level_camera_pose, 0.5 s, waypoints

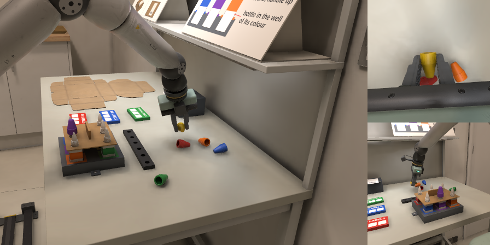R 11 414 945, 15 95 29, 96 -21 19, 24. Base. Camera 465, 2 39 92, 100 -5 0
R503603486515595529596479519024 B500500500

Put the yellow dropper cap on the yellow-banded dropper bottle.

R478594476528591468594482530015
